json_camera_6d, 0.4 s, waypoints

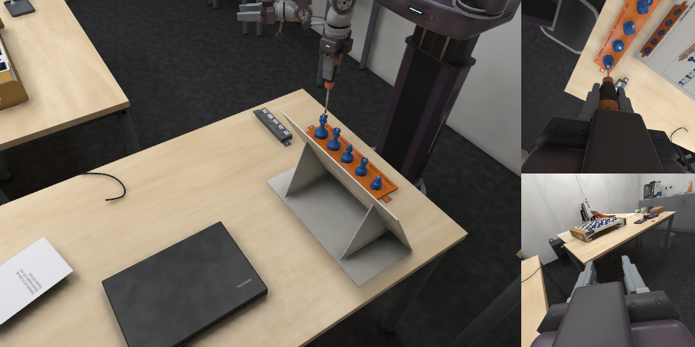R -68 -581 1441, -99 -1 13, 9 -74 67, 50. L 208 -301 1182, 0 67 74, -59 60 -54, 31. Base. Camera 942, 0 -67 -75
{"right": {"position": [-0.068, -0.581, 1.441], "rotation": [-0.087, -0.672, -0.735, 0.092, -0.741, 0.666], "gripper": 0.050}, "left": {"position": [0.208, -0.301, 1.182], "rotation": [0.809, 0.433, -0.397, -0.587, 0.602, -0.541], "gripper": 0.031}, "base": [0.000, 0.000, 0.000]}

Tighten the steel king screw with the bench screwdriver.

{"right": {"position": [-0.068, -0.581, 1.441], "rotation": [-0.087, -0.671, -0.736, 0.085, -0.741, 0.666], "gripper": 0.050}, "left": {"position": [0.205, -0.294, 1.194], "rotation": [0.809, 0.435, -0.395, -0.587, 0.601, -0.542], "gripper": 0.029}, "base": [0.000, 0.001, 0.000]}
